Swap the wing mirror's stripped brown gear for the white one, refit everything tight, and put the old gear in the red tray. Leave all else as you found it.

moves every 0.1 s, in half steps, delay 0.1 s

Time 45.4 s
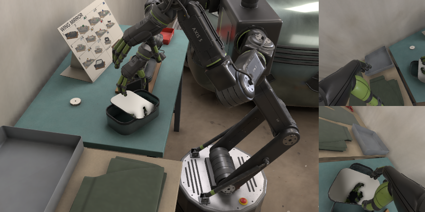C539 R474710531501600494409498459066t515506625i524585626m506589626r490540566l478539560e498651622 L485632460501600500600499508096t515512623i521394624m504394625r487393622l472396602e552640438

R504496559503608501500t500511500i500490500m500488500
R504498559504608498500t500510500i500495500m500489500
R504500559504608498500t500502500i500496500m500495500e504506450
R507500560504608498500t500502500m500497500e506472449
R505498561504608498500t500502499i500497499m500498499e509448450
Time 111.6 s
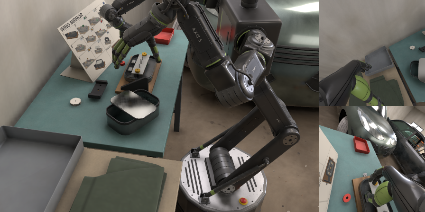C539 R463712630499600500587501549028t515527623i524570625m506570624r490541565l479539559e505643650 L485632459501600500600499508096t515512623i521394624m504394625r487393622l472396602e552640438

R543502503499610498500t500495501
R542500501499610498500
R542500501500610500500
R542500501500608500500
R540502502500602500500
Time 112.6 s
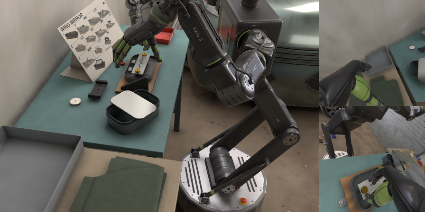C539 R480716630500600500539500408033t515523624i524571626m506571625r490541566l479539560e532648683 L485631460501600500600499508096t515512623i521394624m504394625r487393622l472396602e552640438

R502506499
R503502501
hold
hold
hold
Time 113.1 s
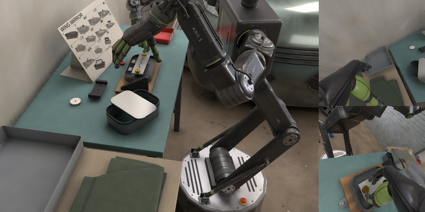C539 R480718630500600500537500407033t515523624i524571626m506571625r490541566l479539560e532649684 L485632460501600500600499508096t515512623i521394624m504394625r487393622l472396602e552640438

R501508502
R501520502
R503526501
R503524501t500506500i500493500m500495500
R503520501
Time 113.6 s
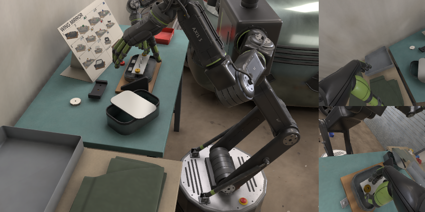C539 R480722630500600500538500407033t515523624i524571626m506571625r490541566l479539560e531650683 L485632460501600500600499508096t515512623i521394624m504394625r487393622l472396602e552640438

R503514501i500493500m500495500
R500506500t500504500i500493500m500495500
Rt500504500i500493500m500499500
Rt500504500i500499499
Rt500504499i499495498m500496499
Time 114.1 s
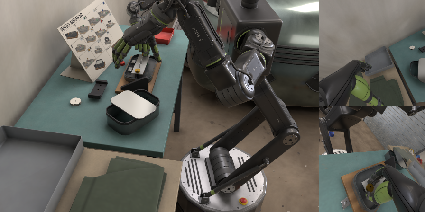C539 R480725630500600500538500407019t515529625i524562627m506565626r490541566l479539560e530652683 L485632460501600500600499508096t515512623i521394624m504394625r487393622l472396602e552640438

Rt501513496i498491497m500492497r500500497l500500498
Rt502520492i498486495m499488495l501500497
R503498501500492500500t502521492i498485495m499488495r500500497
R501498502500456500500m499487495r500500497l501501497
R501498502498418501500
R500498500498398501500r500500497l500500498e436498439
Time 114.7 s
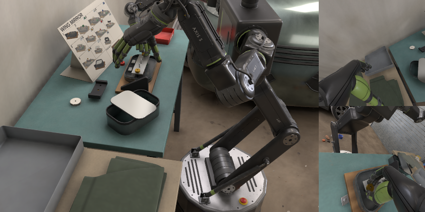C539 R480725630500600500557500418016t516532624i525561626m506564625r490541562l479539556e528652681 L485631460501600500600499508096t515512623i521394624m504394625r487393622l472396602e552640438

R500498500500396500500t501521493r500500497l500500498
R500498500500394500500
R501498502500400500500r500501497l500501498
R501496502502424499500
R501496502503450501500e482490475
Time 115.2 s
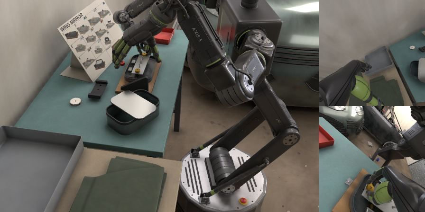C539 R480725630500600499600500497016t515531624i525560625m505563625r491541558l479540553e514652666 L485632460501600500600499508096t515512623i521394624m504394625r487393622l472396602e552640438

R503498501501462502500t502522492m500489495r499501499l500501499
R503498501500464500500
R503498501500466500500
R503498501500462500500r500501499l500501499
R503498501500436500500
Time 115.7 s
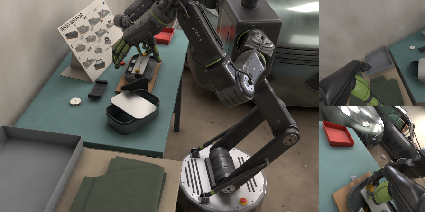C539 R480725630499600500595500532016t515531624i525560625m506563625r490542557l478541552e511650662 L485632460501600500600499508096t515512623i521394624m504394625r487393622l472396602e552640438

R503498501500410500500e490482483
R503498501500398500500
R503498501500396500500
R503498503499396498500
R503498503499396498500e515476520
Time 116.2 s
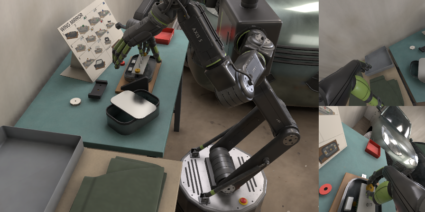C539 R480725630499600500537500593016t516531624i525560625m506563625r490543556l478542551e510645661 L485632459501600500600499508096t515512623i521394624m504394625r487393622l472396602e552640438

R503498503500398500500
R506498504500396500500
R506498504498396501500e551508565
R504500505497396499500e568532579
R504500505499396498500e584540585
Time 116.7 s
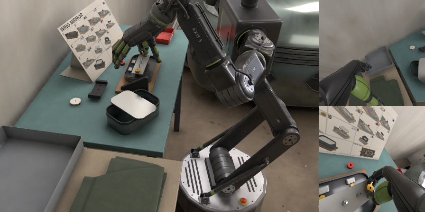C539 R480725630500600500435500576016t517531624i525560625m506563625r490543556l478542551e522644675 L485632459501600500600499508096t515512623i521394624m504394625r487393622l472396602e552640438

R504500505498396501500e597536582
R504500505498396501500
R504500505498398501500t499517494i497490497m500493497
R502500505498408501500t500506498i499497499m500497499
R502500505497418499500t500499500i500501500m500501500
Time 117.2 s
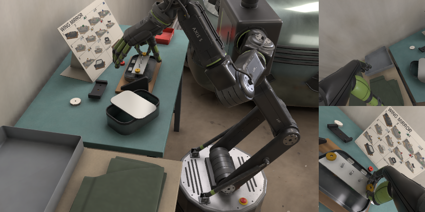C539 R480725630500600501400500500016t517531624i525561626m506563625r490543556l478542551e542649690 L485632460501600500600499508096t515512623i521394624m504394625r487393622l472396602e552640438

R502500505497434499500t500497500i500503500m500503500
R502500504496466502500t500495500i500504499m500505499
Rt499493500i499508499m500506500r500500503l501498502
R501498502t498496500m500503500r500499504l500499503
Ri499504500r500498507l501498506
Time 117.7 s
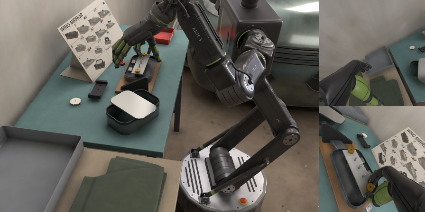C539 R481725630499600500407500463029t517525624i525568625m506569625r490542557l478541552e551650693 L485632460501600500600499508096t515512623i521394624m504394625r487393622l472396602e552640438

R501498502500512500500i499500500m501500500r500499504l500499503
R501498502502544499500r500501503e484512494 Le500498500
R502498499502572499500i500499500r500500502l500500502
R502498499500586500500
R499496498501590502500r500500502
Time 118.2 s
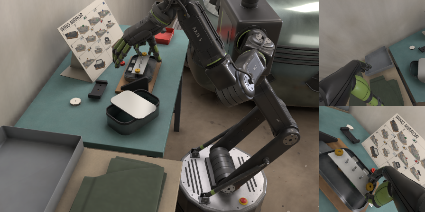C539 R481725630500600500400500500031t515524624i524570625m507570625r490541564l478540557e548652692 L485631460501600500600499508096t515512623i521394624m504394625r487393622l472396602e552640438

R499496498503592501500r500500502l500500502
R500498500502592499500t500504500i500496500m500496500r500499502l501499502
R500498500502592499500
R502498499502592499500t500504500i500496500m500496500
R503498501502592499500t500504500i500496500m500496500
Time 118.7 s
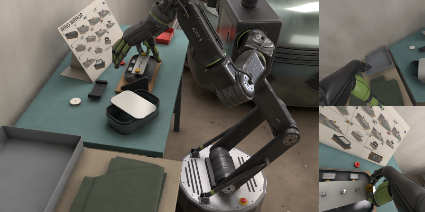C539 R480725630500600499434500575025t515527624i524566625m507566625r490540566l479539560e528653681 L485632460501600500600499508096t515512623i521394624m504394625r487393622l472396602e552640438

R503498501502584499500t500499500i500496500m500496500e448502446
R502498499502550499500i500496500m500496500
R501496502i500495500m500495500
Rt500501500i499500500m500499500
Rt501510498i499497499m499496498r500500498l500500499
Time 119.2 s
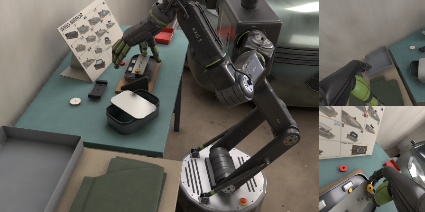C539 R480725630500600500476500597021t515526624i524561626m507562626r490540566l479539560e518655671 L485632460501600500600499508096t515512623i521394624m504394625r487393622l472396602e552640439

R502498499500492500500t502519495i498493497m499493496r500500497l500500497
R502500499500460500500t502520494i499491497m499491496l501500497
R501498502500426500500t501514496i499493497m500493497r500500497
R503498503498412501500t500514496i499492498m500492497r500500497l501501497
R503498503498410501500t500515496r500500497
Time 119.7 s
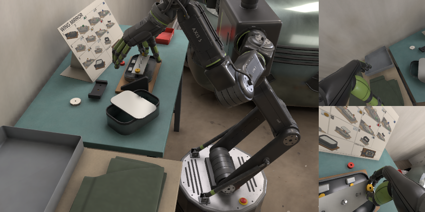C539 R480725630500600500442500581017t516529624i524561625m506562625r490540563l480539557e522653675 L485632460501600500600499508096t515512623i521394624m504394625r487393622l472396602e552640438

R503498501499410498500t500518494i498491497m500491496r500500497l500500498
R503500501499408498500t500520494i498489497m499490496r500500497l500500498e578492553
R503500503498408501500t500521493i498489496l500500498
R503500503498410501500t500515496i499492498m500492497
R503500503497414499500t500504499i500498499m501498499r500500501l500500501
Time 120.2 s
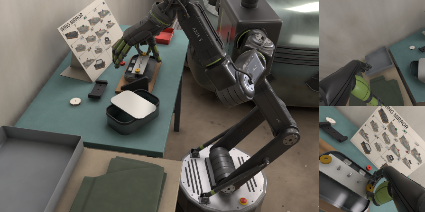C539 R480725630500600501400500510017t516529624i524561625m506562625r491540559l479540553e541651689 L485632460501600500600499508096t515512623i521394624m504394625r487393622l472396602e552640438

R503500503497422499500t500498500i500501500m501501500
R503500503498448501500t500496500i500503500m500503500
R502500504498480501500t500495500i499504500m500504500
hold
Rt500499500
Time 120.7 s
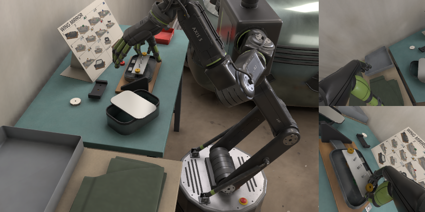C539 R480725630500600501407500463026t516525624i524565626m507566625r491540560l479540554e552652694 L485632460501600500600499508096t515512623i521394624m504394625r487393622l472396602e552640438

R502498499i500503500m500503500r500500502l500500502
R502498499499528498500t499501500l500500503
R502498499500562500500t499500500l500500504
R502498499501584502500r500500502l500500503
R502498499503598501500
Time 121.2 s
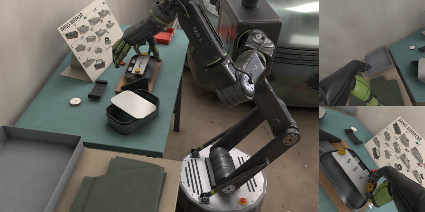C539 R481725630501600500400501492029t515525624i523569626m507569625r491540562l479539557e549652693 L485631460501600500600499508096t515512623i521394624m504394625r487393622l472396602e552640438

R502496499502608499500r500500502l500500501
R499496498502612499500r500500502l501500501
R499498498503612501500
R502498499504612500500r499500502
R503498501504610498500e431506432
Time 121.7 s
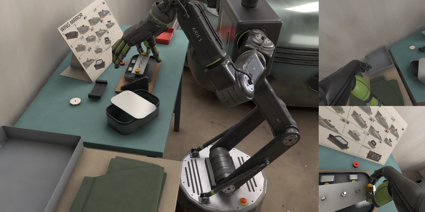C539 R480725630500600499449500586030t515524624i523569626m507569625r490540565l479539559e523656676 L485632460501600500600499508096t515512623i521394624m504394625r487393622l472396602e552640438

R502498499501610497500e437474432 Le504500498
R502498499502612499500e444450433 Le500502500
R501496502504612498500e459452442
R501494502502612499500t500504500i500494500m500495500e472472457
R501496502500612500500
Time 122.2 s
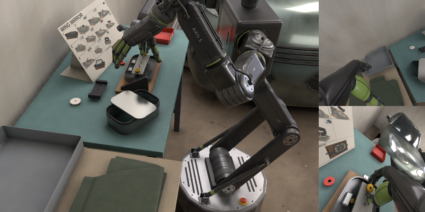C539 R480725630500600500538500593030t515524624i523569626m507569625r490540566l479539559e512649663 L485632460501600500600499508096t515512623i521394624m504394625r487393622l472396602e552640438

R501496502500612500500i500494500m500495500
R502500504499610498500t500503501i500494500m500499500
R501498502500596500500t500500501i500499500e507512512 Le498502501
R501498502500556500500t501506499i500496499m499497499r500501499
Rt501514495i499493497m499492497r500500497l500500498
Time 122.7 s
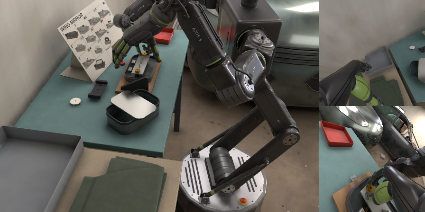C539 R480725630501600500597499522021t515528625i524562626m507565626r490540566l479539559e511651663 L485632460501600500600499508096t515512623i521394624m504394625r487393622l472396602e552640438

Rt502517494i499491496m499490496
Rt501513496i499493497m500492497r500500497l501500497
R502496499500486500500t501517495i498490497m500489496r500500497
R502496499498444501500l501501498
R502496499498406501500t500514496i498491498m500491497r500500497l500500498
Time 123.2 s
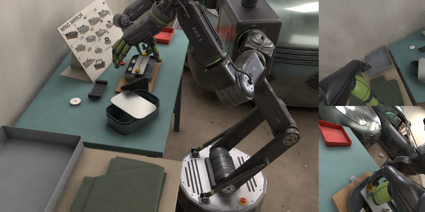C539 R480725630501600500596499529016t516531624i524561625m506563625r490540562l479540556e511652663 L485632460501600500600499508096t515512623i521394624m504394625r487393622l472396602e552640438

R502496499500392500500t500516495l500500498
R502498499500390500500t500518494i498490497m499490496r500501497l500500498e498478495
R502498499498388501500t500521493i498489496m499489496l500501498
R504498500498388501500r500501498l500501498
R504498500498388501500r500501498l500501498
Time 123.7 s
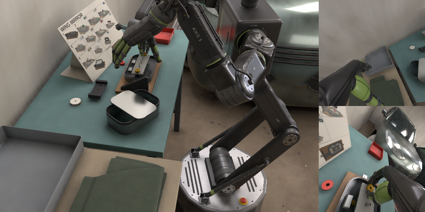C539 R480725630500600499527501596016t516530624i524560625m506563625r490540558l478541553e511647662 L485632460501600500600499508096t515512623i521394624m504394625r487393622l472396602e552640438

R504498500500388500500m500489495e530476537
R505498502500388500500
R505498502498388501500r500502499l500501499e564508570
R505498502497388499500e583528584
R506498504498388501500e602538588
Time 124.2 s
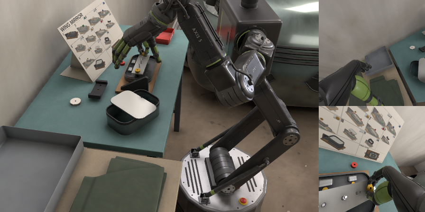C539 R480725630500600499431501572016t516530624i524560625m506562625r490542556l478542551e521643674 L485632459501600500600499508096t515512623i521394624m504394625r487393622l472396602e552640438

R506500504498388501500
R506498504498392501500t499514496i499493498m500493498
R504498505498404501500t499503499i500498499m500498499
R504500505498414501500t500498500i500501500m500501500
R504500505498434501500t500496500i500503500m500503500
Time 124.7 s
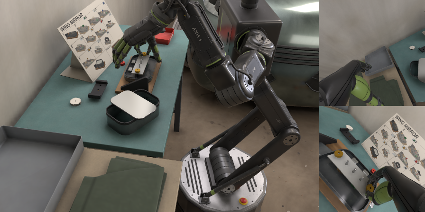C539 R480725630501600500401501485018t517529624i524561625m507563625r490543556l478542551e546649691 L485632460501600500600499508096t515512623i521394624m504394625r487393622l472396602e552640438

R502500504498466501500t499494500i500507500m500506500r500499501l500499501
Rt498494500i499508500m500506500r500498504l500498503
R503498501t499498500m500504500r500499504l501497504
Rt499500500i500502500r500499507l501498506
R503498501500516500500
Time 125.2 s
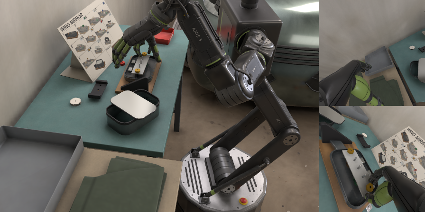C539 R481725630501600500407501463032t516523624i523571626m507570625r490541559l478539554e551650693 L485632460501600500600499508096t515512623i521394624m504394625r487393622l472396602e552640439

R503498501500548500500i500499500l500500503
R502498499501576502500r500500502l500500502e461512487
R500498500503592501500r500500502
R500498500503600501500
R499498498503604501500
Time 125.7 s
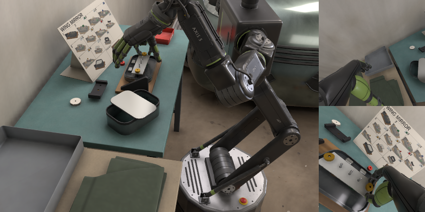C539 R481725630501600499402501521031t515524624i523570626m507570625r490541565l478539559e543651690 L485632460501600500600499508096t515512623i521394624m504394625r487393622l472396602e552640439

R502498499503606501500
R502498499502606499500e413504431
R502498499502606499500
R502498499504604498500e437504436
R504500500503604497500e446482437 Le500500500
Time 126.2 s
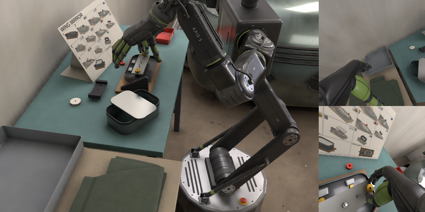C539 R480725630499600499463501593031t515524624i523570626m507570625r490541566l478539559e521653675 L485632460501600500600499508096t515512623i521394624m504394625r487393622l472396602e552640438

R503496501502604499500e454464440 Le500502500
R501496502502606499500e469474455
R501498502500606500500e478488466 Le498500501
R501498502500604500500e486496478
R499496503500604500500
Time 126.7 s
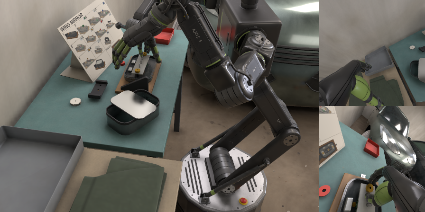C539 R480724630499600500564500576031t515524624i523570626m507570625r490541566l478539559e510648661 L485631460501600500600499508096t515512623i521394624m504394625r487393622l472396602e552640438

R502500504499604498500
R502498504500604500500
R503498503501604502500e517510523
R503498503500604500500
R502498504500604500500t500504500i500494500m500495500
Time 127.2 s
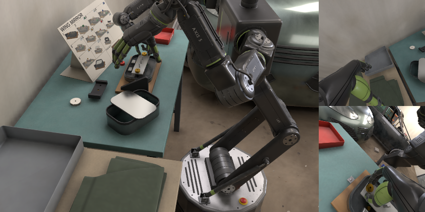C539 R480725630500600500600500499031t515524624i523570626m507570625r490541566l478539559e512651664 L485632460501600500600499508096t515512623i521394624m504394625r487393622l472396602e552640438

R503500503501604502500t500505500
R503500503501604502500i500494500m500495500
R503498503499604503500t500504500i500494500m500495500
R503498501499600503500t499504500i500494500m500499500e565496559
R503498501498566501500i500499499
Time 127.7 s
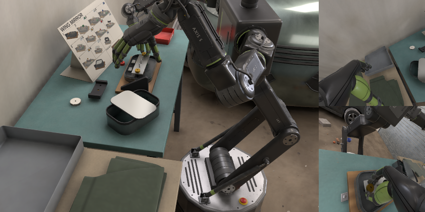C539 R481725630500600500555500416020t515529624i524563626m507566626r490541566l478539559e525653678 L485632460501600500600499508096t515512623i521394624m504394625r487393622l472396602e552640438

Rt501506498i499495498m499494497
Rt503514495i498491496m499489495r500500497l501501498
Rt504522492i498487496m499486494
R500496500501496502500t503521493l501501497
R500496500501460502500m500488496r499500497
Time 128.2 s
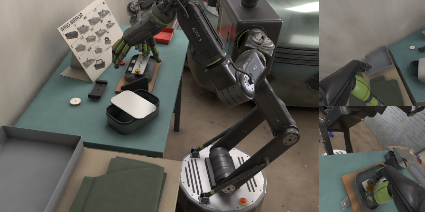C539 R481725630501600500538499407016t516531624i524561625m506564625r491541563l479540557e531653683 L485632460501600500600499508096t515512623i521394624m504394625r487393622l472396602e552640438

R500496500501420502500t502520493l500500498
R500498500500400500500r500500497l500500498
R500498500500394500500e435496437
R500496500500394500500t500520493r500501497l500501498
R500496500500394500500
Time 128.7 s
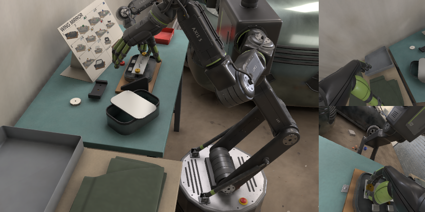C539 R480725630500600500592500460016t517531624i525561626m506564626r490541560l479540554e519653672 L485632460501600500600499508096t515512623i521394624m504394625r487393622l472396602e552640438

R502498499500394500500
R502496499500394500500r500501498l500501498
R503496501500394500500e480482469
R503498501500394500500
R503496501501394502500
